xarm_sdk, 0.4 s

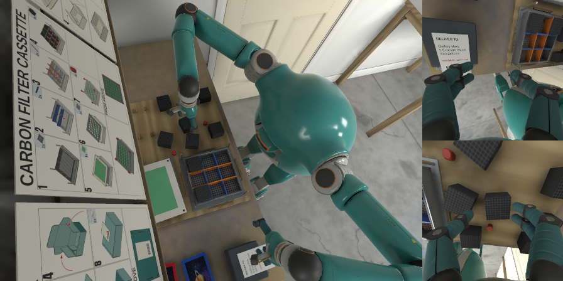R 390 -214 85, -1 0 -100, 7 -100 0, 68, tips 0 -43 146, 12 42 146, -12 42 147. L 368 297 186, -1 -33 -94, -14 -93 33, 67, tips 0 43 145, 12 -42 147, -12 -42 147. Base. Camera 608 233 1004, -27 -33 -91, -90 42 11
right.set_servo_cartesian([389.9, -213.7, 84.8, -179.7, 0.4, 4.2])
right.set_gripper_position(456)
right.move_thumb(0.0, -42.9, 145.6)
right.move_index(11.5, 42.0, 146.4)
right.move_middle(-11.5, 41.8, 146.6)
left.set_servo_cartesian([367.5, 297.0, 185.9, 160.8, -2.2, -7.5])
left.set_gripper_position(454)
left.move_thumb(0.0, 42.8, 145.4)
left.move_index(11.5, -41.6, 146.5)
left.move_middle(-11.5, -41.6, 146.5)
base.move(0.0, 0.0, 0.0)

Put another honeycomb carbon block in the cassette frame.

right.set_servo_cartesian([386.7, -225.8, 73.6, -179.6, 0.3, 4.9])
right.set_gripper_position(455)
right.move_thumb(0.0, -43.1, 145.6)
right.move_index(11.5, 41.9, 146.4)
left.set_servo_cartesian([367.5, 297.2, 185.6, 160.8, -2.2, -7.5])
left.set_gripper_position(453)
left.move_thumb(0.0, 42.5, 145.8)
left.move_index(11.5, -41.9, 146.9)
left.move_middle(-11.5, -41.9, 146.9)
